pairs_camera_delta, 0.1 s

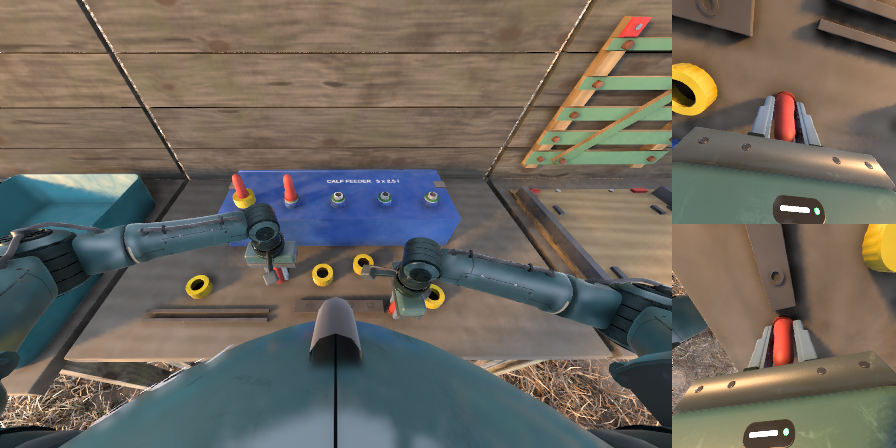R 147 202 544, -1 67 74, 0 -74 67, 27. L -152 136 603, -1 67 74, -100 0 -1, 27. Base. Head 0 48. Camera 555, 0 -67 -74

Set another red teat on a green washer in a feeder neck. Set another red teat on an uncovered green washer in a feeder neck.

R: position x=+0 y=-4 z=-4 grip=-2 | L: position x=+0 y=-4 z=-5 grip=-1 | head pan=+0.0 tilt=-0.1
